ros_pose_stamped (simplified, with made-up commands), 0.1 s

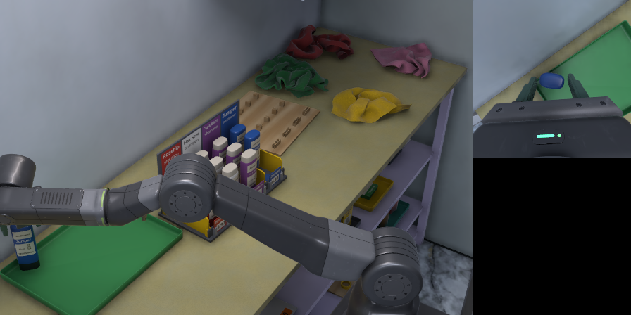R 826 280 130, 36 -22 -91, -50 -86 0, 62. Base. Camera -276 1054 1212, 45 -68 -58, -83 -56 0
pose: {position: {x: 0.8257, y: 0.2804, z: 0.1304}, orientation: {x: 0.942, y: -0.255, z: 0.208, w: 0.058}}
gripper: {position: 0.0622}
base: {forward: 0.0000, left: 0.0000, turn_left: 0.000}

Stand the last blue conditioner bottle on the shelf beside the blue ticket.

pose: {position: {x: 0.8259, y: 0.2809, z: 0.1283}, orientation: {x: 0.942, y: -0.255, z: 0.209, w: 0.058}}
